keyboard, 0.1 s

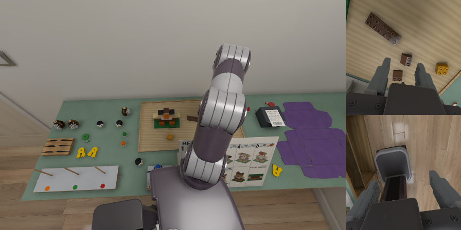R 388 628 -178, 0 100 0, 16 0 -99, 94. L 208 742 508, -1 100 0, 95 0 32, 48. Base. Head 81 57. Camera 867, 0 84 55, 100 0 0

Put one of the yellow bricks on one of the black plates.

L> d22 f8 q1
